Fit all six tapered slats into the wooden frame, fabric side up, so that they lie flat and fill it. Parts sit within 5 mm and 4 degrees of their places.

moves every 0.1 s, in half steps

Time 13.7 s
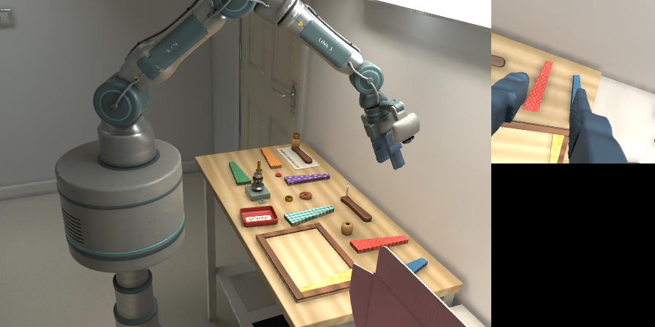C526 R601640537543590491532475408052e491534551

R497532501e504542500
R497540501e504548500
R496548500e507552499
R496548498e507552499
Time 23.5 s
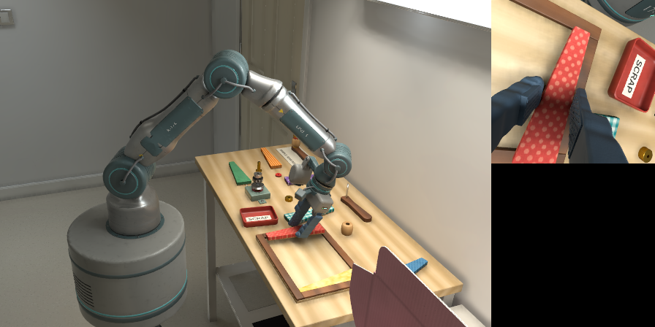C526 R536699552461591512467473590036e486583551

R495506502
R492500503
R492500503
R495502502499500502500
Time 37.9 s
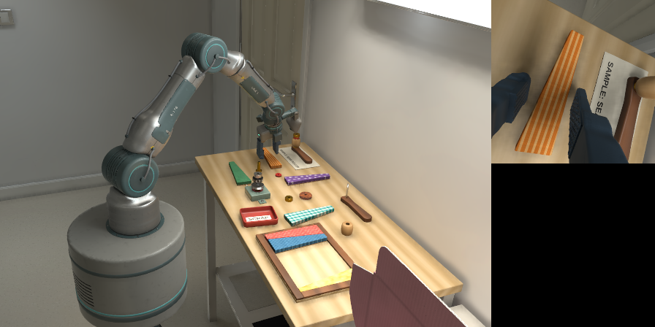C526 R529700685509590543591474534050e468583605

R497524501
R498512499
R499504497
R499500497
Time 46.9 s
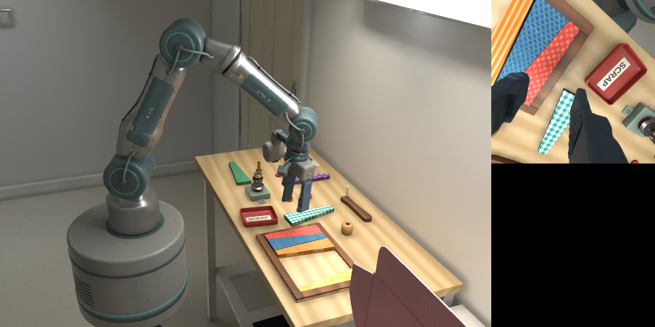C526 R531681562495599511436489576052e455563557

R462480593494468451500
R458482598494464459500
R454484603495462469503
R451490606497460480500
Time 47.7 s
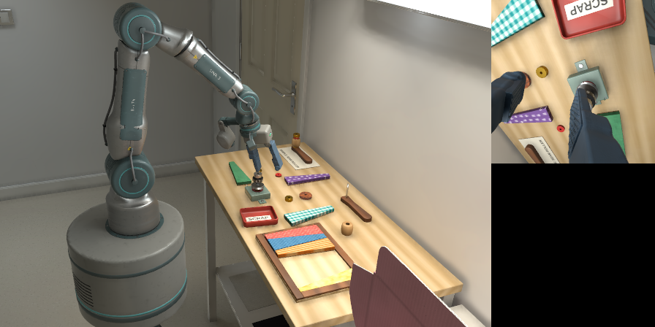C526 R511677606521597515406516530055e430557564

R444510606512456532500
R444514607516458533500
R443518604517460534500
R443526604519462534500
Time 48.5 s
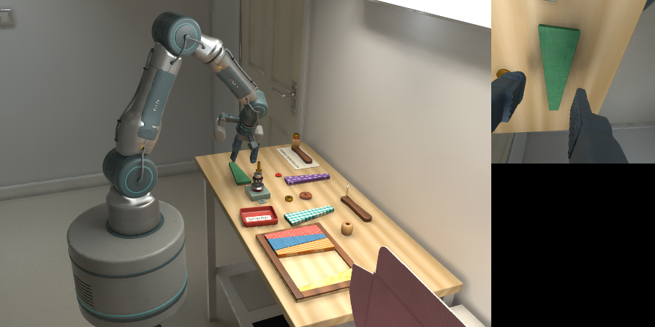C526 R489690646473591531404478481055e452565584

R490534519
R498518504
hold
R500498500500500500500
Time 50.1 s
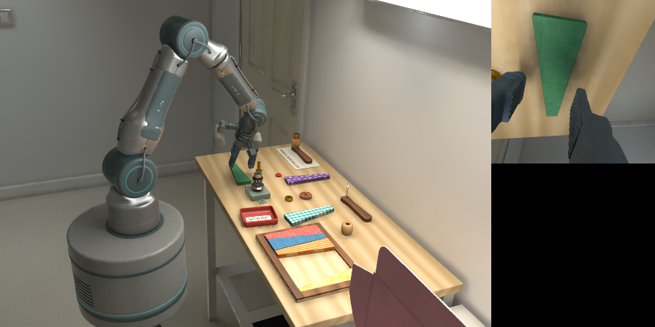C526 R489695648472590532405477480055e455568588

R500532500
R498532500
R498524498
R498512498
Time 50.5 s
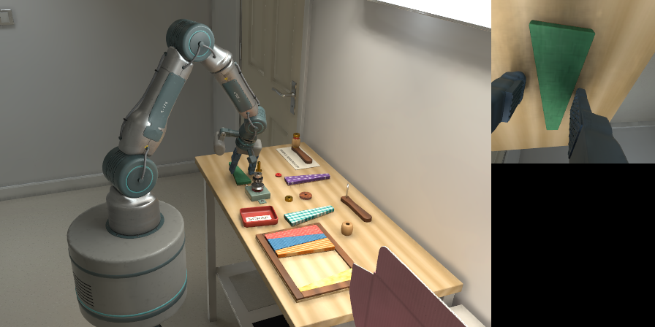C526 R489702648472590532405477480055e459571590

R498504498
hold
R498498500
R498498500500500500480
hold
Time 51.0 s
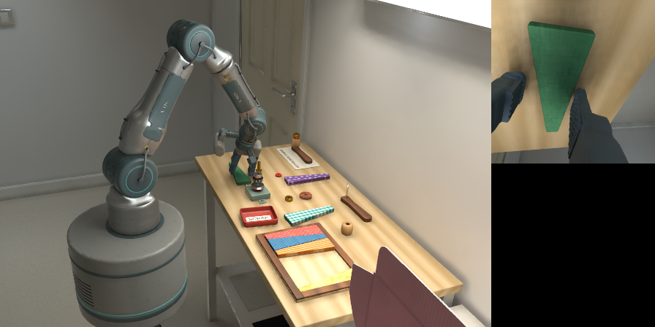C526 R489703648472590532405477480055e460571591

hold
hold
hold
hold
R498498500500500500490
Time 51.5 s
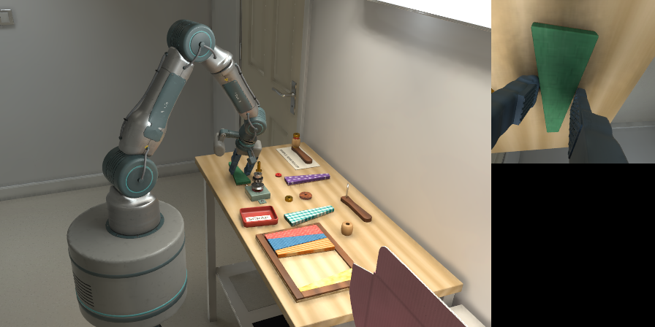C526 R489703648471590532405477480040e460571591

hold
hold
hold
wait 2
R500474496
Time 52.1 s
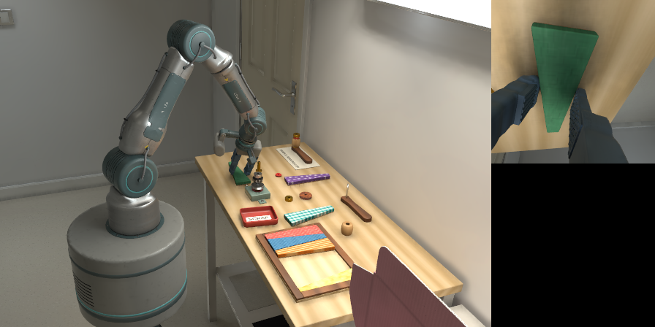C526 R489703648471590532405477480040e460571591

R507448491
R521420474500502498500
R535406456498506496500
R551412437494516485500
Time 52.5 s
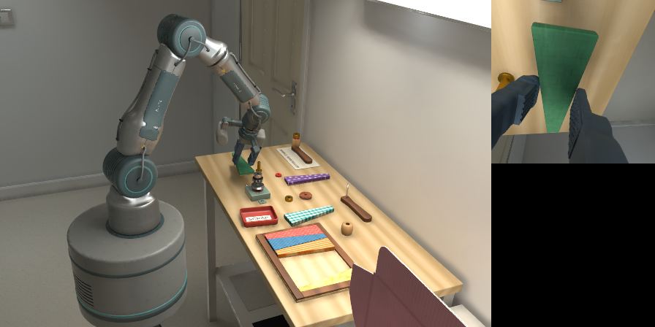C526 R493689643474591532404479482040e453565583

R562428424488526477500
R566444414484534471500
R569454410483538467500
R568462405485542468500
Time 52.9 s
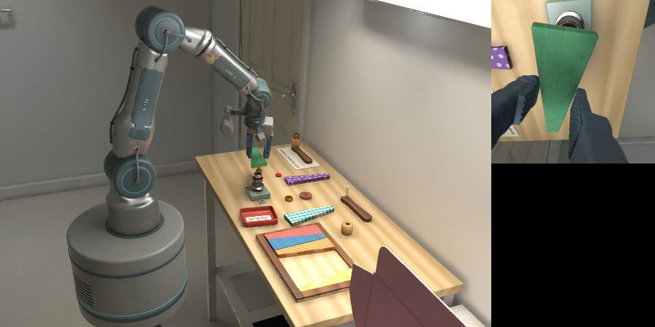C526 R507676626498596527400497505040e440559571

R565468401486544469500
R563476397488546473500
R558480394490548480500
R554486389494548487500
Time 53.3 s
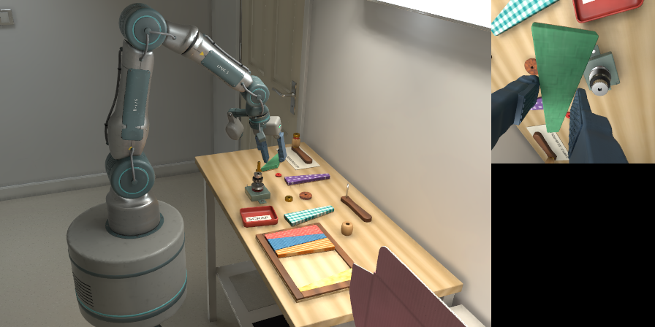C526 R520670605523596516408516537040e432557564

R552490387497548492500
R548494385501548497500
R543498386505548501500
R537504385511546505500
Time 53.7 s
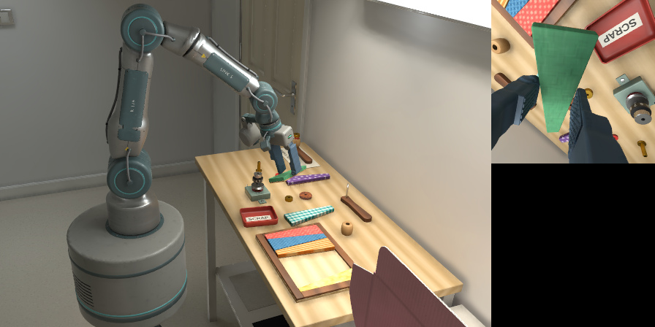C526 R531669581529595509426516566040e433557561

R533510384515544506500
R530514386518544507500
R527520387522542508500
R523526387527540507500
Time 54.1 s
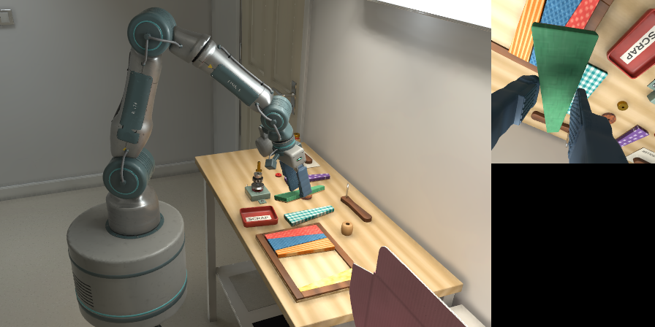C526 R538672557527595514450501586040e441559556

R520534389530536504500
R514542394530532501500
R510554402525526501500
R506564419517518499500
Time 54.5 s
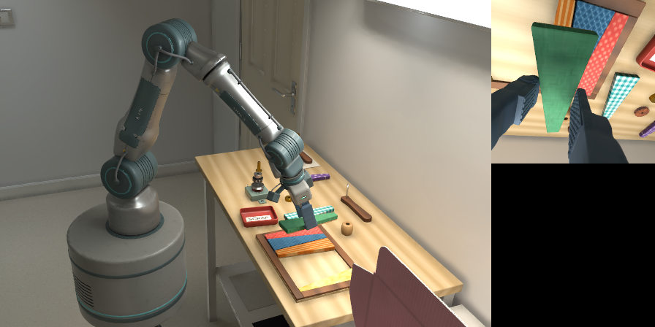C526 R542681535529591529471480594040e453564543

R503570441
R500558467500504498500
R498538486500502500500
R496516497
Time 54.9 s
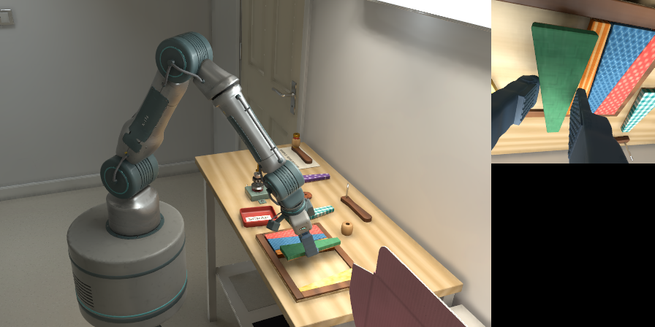C526 R543693526531590531475477594040e462569536

hold
hold
hold
hold
R498498500
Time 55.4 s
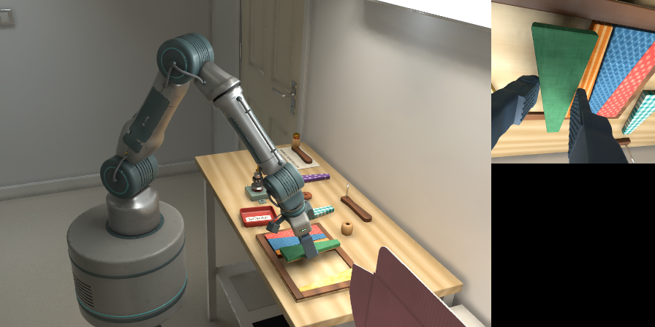C526 R542695526531590531475476594040e462569535

R496502499498500502500
R494506499497500504500
R492512499497500506500
R492516499499500506500
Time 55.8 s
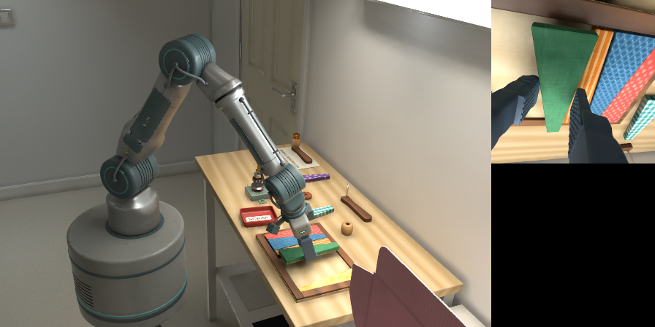C526 R542696526529591529476477594040e463570535

R494516499
R496510499
R498504502
R501500506502500500500
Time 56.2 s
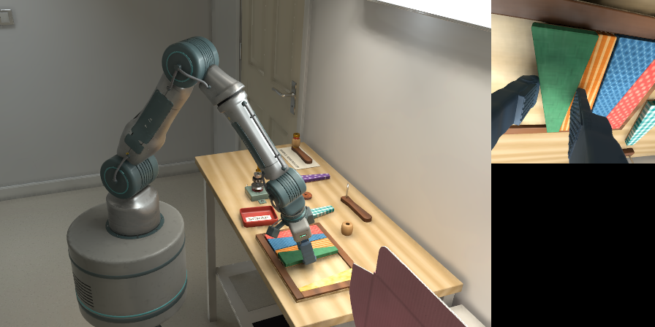C526 R542699526527592530476477594040e465571535

R501500508504500501500
R499500504504500499500
R498500502507500497500
R498500500506500499500
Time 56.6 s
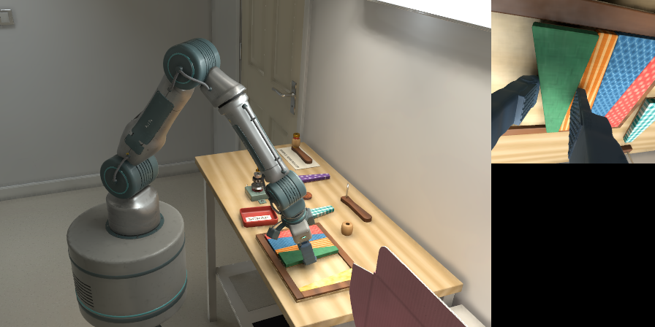C526 R542700527528590533476473593040e466572534

R498500500504500499500
hold
hold
hold
R498498500500500500510
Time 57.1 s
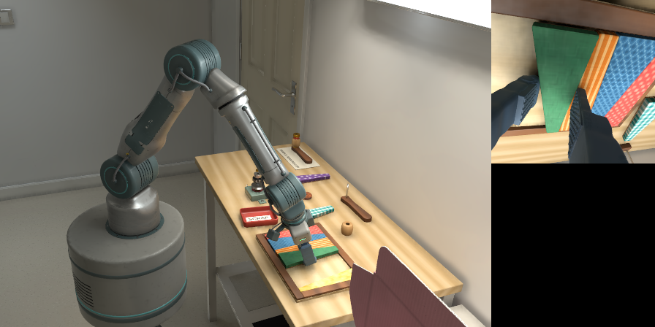C526 R542700527528590534476472593040e466572533

R498498500500500500509
hold
hold
R496496501
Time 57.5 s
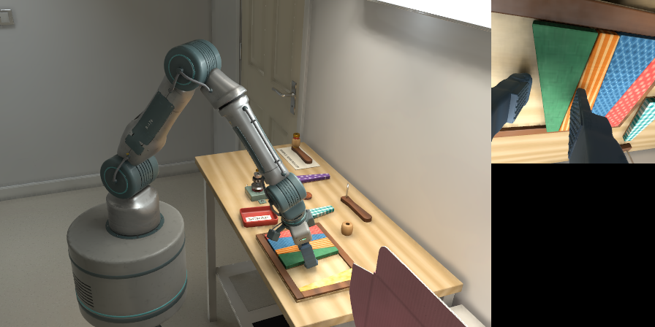C526 R542700527528590534476472593049e467572533

hold
hold
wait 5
R496498501
hold
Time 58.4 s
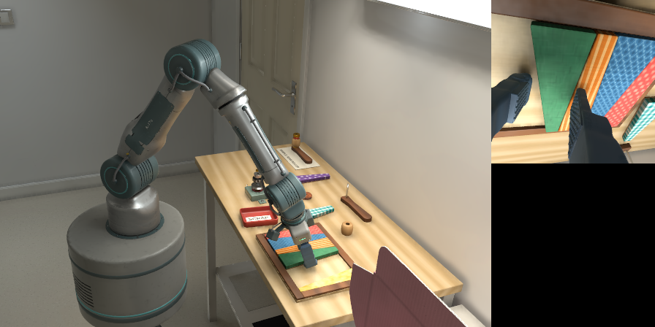C526 R542700527528590534476472593049e466572533

hold
hold
R499476510
R501456524498498500500
R504446555485484494500
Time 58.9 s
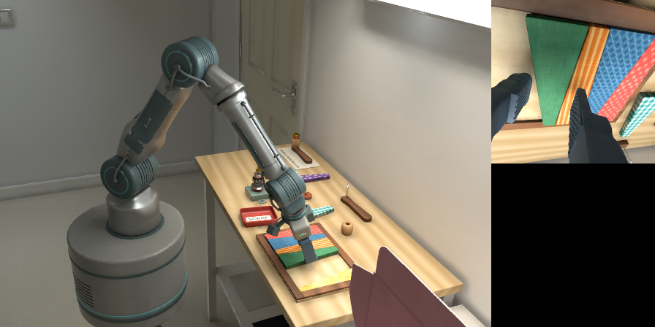C526 R542696529528590534475473593049e464570536

R509450578472468486500
R511460586461454480500
R511470579458446481500
R511480573457442483500
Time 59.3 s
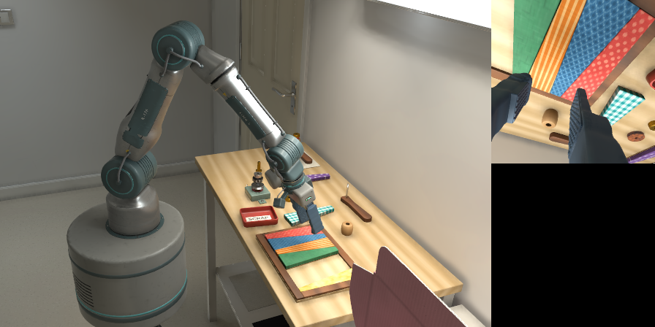C526 R544688546531593519446501584049e456564549

R510484570457438485500
R508486572461434488500
R509486573464432489500
R510488573467432491500
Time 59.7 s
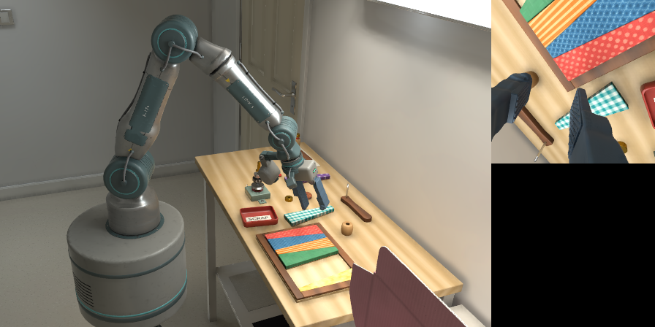C526 R547685561534594506416528546049e453562558

R509490573471430494503
R507492573473428494500
R507494574475428495500
R507494574478428493500
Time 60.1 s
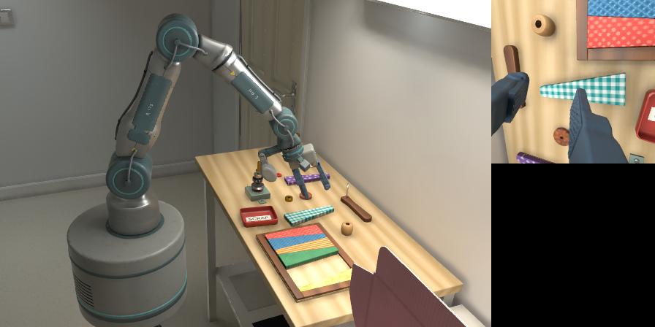C526 R549684575536593504407536498052e454563564

R509494575478428494500
R508496576479426493500
R508498576479426492500
R508500575477428492500
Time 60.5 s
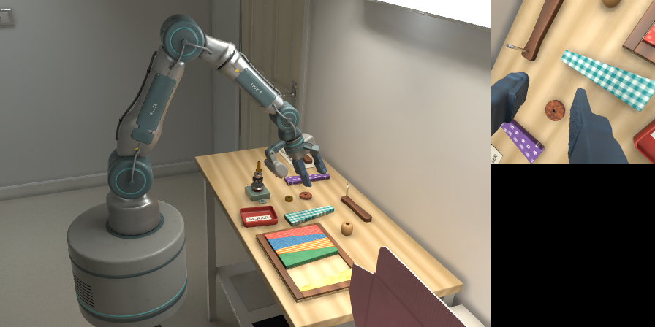C526 R552684593537593508428534439052e456564569

R507500575474428491500
R508502575470430491500
R509502574470430491500
R510506573465432492500
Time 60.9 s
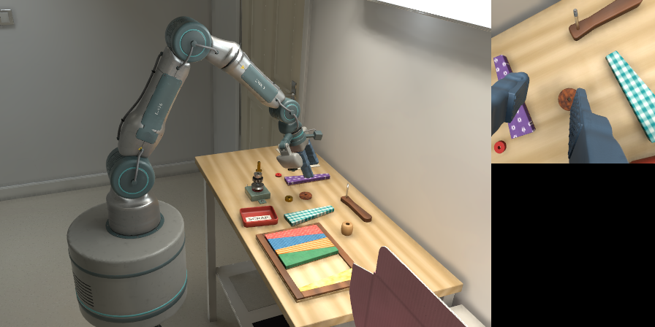C526 R554685607538592508465522409052e460567576

R509506572462434491500
R507510574457438492500
R508514576457442493500
R511522575460452495500
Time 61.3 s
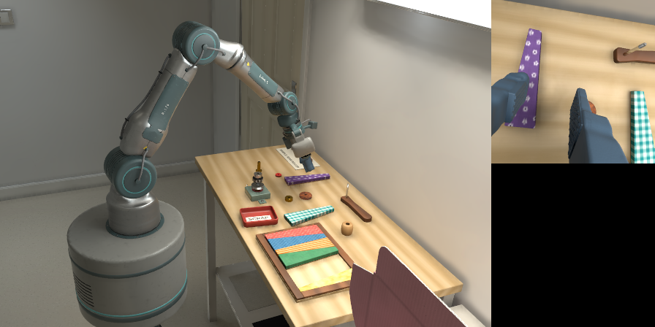C526 R556687625541591497517490402052e464572587

R510528570468464497500
R504530550482480498500
R502526525
R499514506
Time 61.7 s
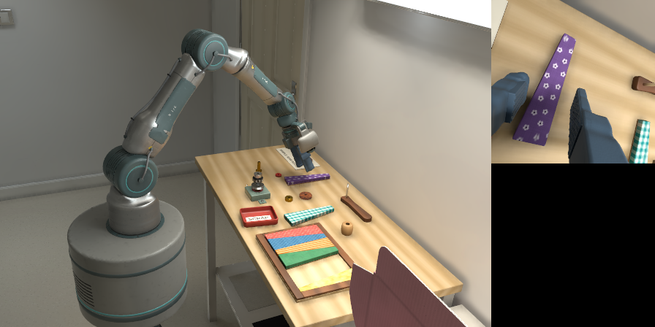C526 R558694636543590490533474409052e469579597

hold
hold
hold
R497510501
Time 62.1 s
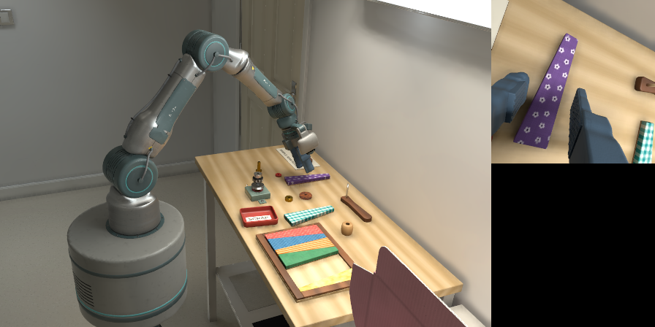C526 R558695636543590491533475409052e469579597

R496522503
R496532503
R497530501
R497522501
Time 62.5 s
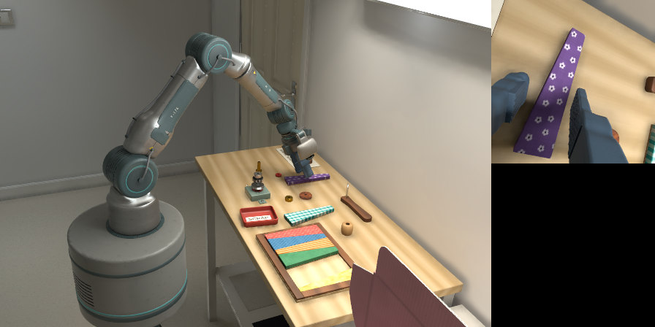C526 R558700637543590491533475409052e471582599

R498512499
R498506499
hold
hold
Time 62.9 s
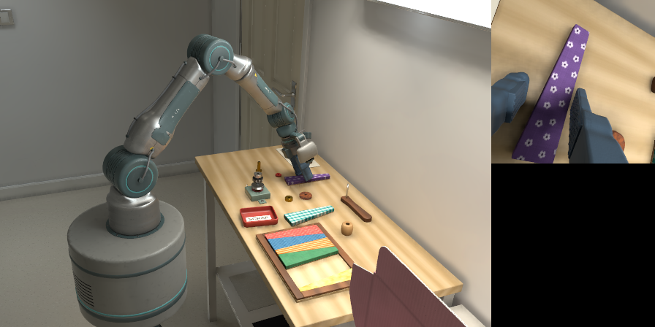C526 R558703637543590491533475409052e472583600

R498496499501500498479
hold
R498496499500500500500
hold
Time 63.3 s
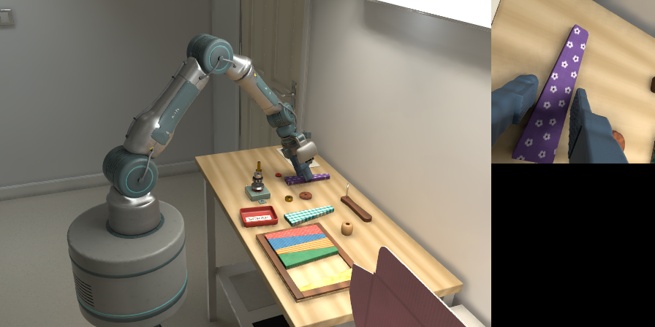C526 R558703637544590491533475409036e472583599

hold
R496498500500500500492
hold
hold
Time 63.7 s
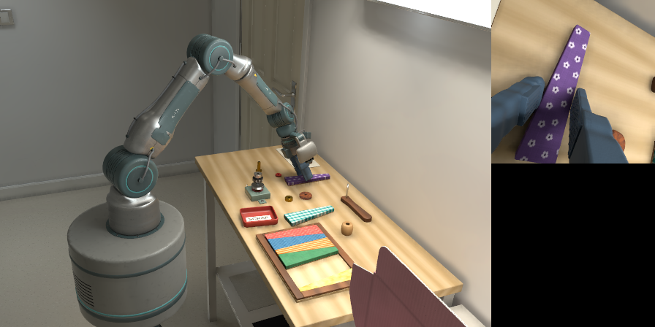C526 R558703637543590491533475409035e472583600

R498496499500500500504
hold
hold
hold
hold
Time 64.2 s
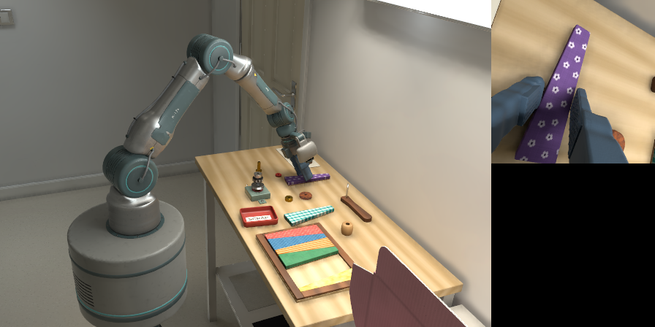C526 R558703637543590491533475409035e472583600

R499474493
R497448483503502499500
R495424454510510502500
R493418424517520506500
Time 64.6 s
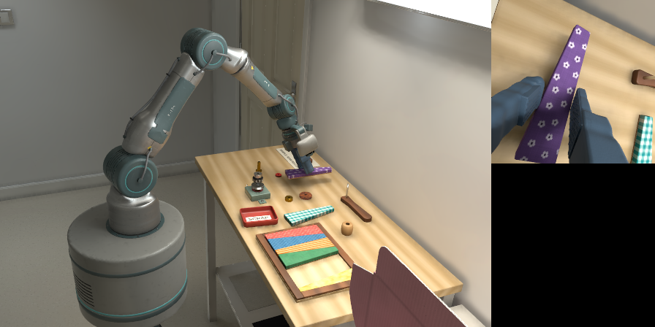C526 R557694633543590492530477407035e468577594

R493428408528536510500
R492446408536550513500
R493462410538560511500
R492472411535564508500
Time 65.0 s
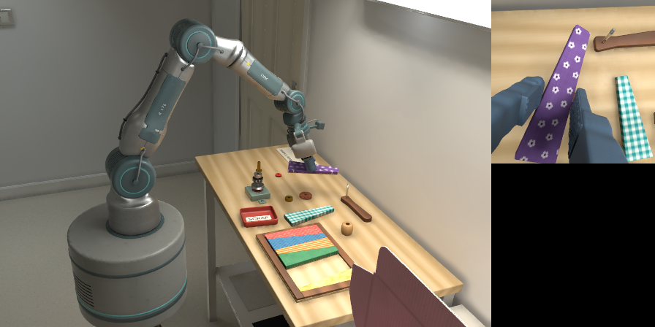C526 R556681611535594503492506400035e462569579

R493476410532568505500
R492478412531570505500
R494482411528570503500
R493486411525572501500
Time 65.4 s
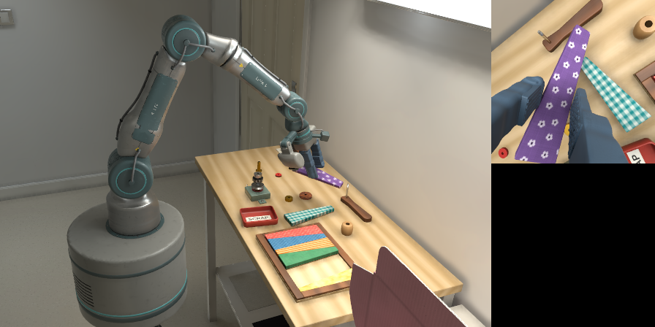C526 R555678592535593508445527421035e457565569

R495488413524574500500
R494490412523574501500
R493494413520572503500
R492496412520572505500
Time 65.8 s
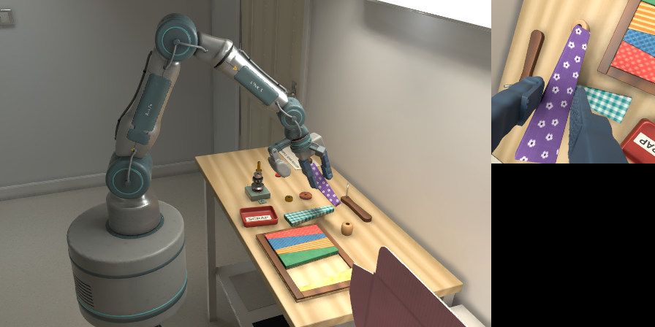C526 R555677573536593504413536466035e454563563

R492498412519574510500
R491500412518574517500
R491504416515572524500
R489506418512570528500
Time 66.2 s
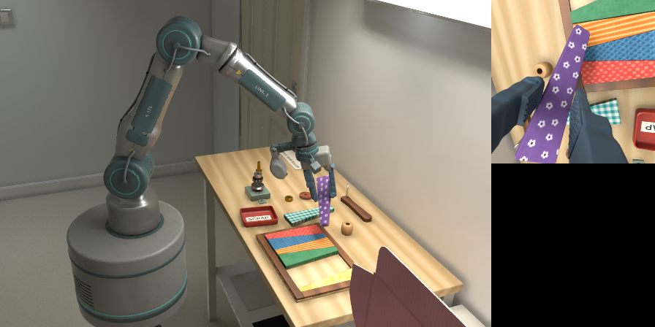C526 R553678555524597500405524520035e456564558

R487510419509568535500
R484510421507566542500
R485514424502564547500
R485516426498562549500
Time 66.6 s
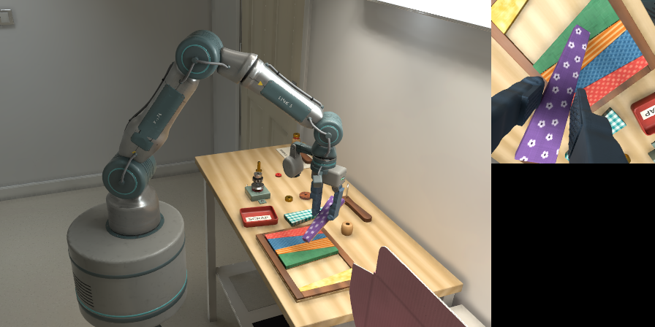C526 R551681538493600500423495564035e469571551

R484520425495558554500
R484526424495552554500
R487540427493538544500
R489550434495524531500
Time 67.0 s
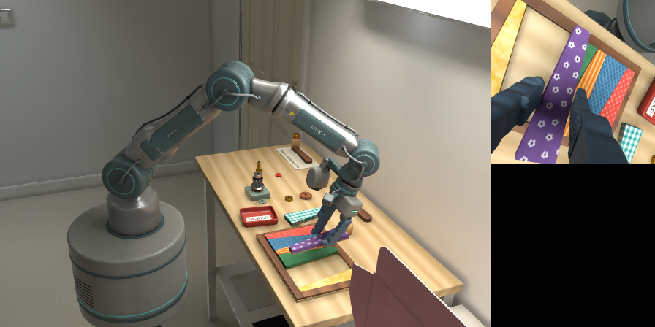C526 R548688523460592505455476586035e488587541

R490546457496512517500
R493536481
R496518495
hold
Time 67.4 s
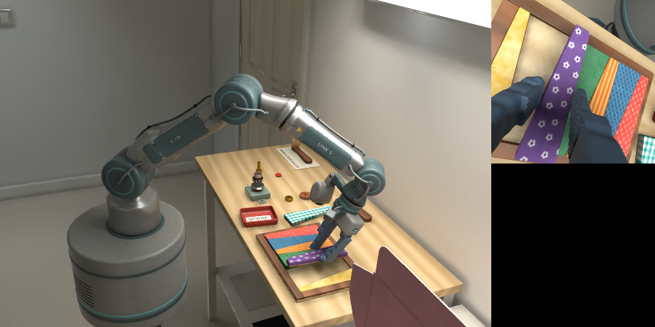C526 R548695518456590505459475587035e494594537

hold
hold
R499504502502500497500
R499510502504500493500
R500516500504500493500
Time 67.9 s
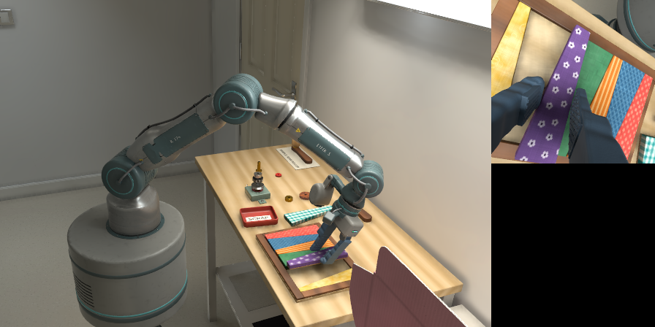C526 R548696519459591507458474587035e493594537

R500516500501500494500
R499514502500500496500
R497508501501500498500
R495502501503500499500
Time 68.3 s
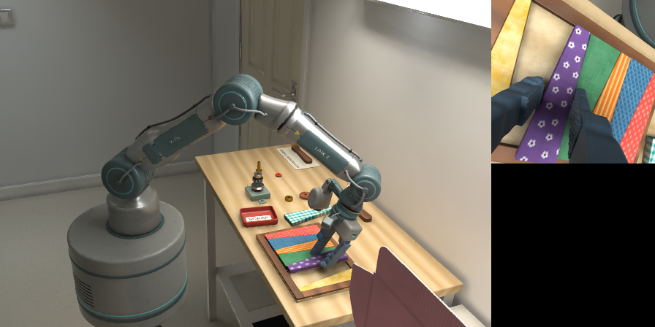C526 R548700519460592507457474587035e493594536

R492500502503500502500
R492498502503500502500
R496498500504500505500
R497500501506500506500
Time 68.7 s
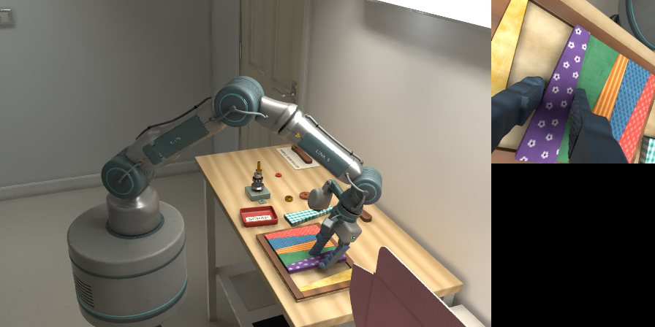C526 R547700519458590510458471586035e494595535

R497500501504500505500
R497500501503500502500
hold
hold
R497498501500500500510
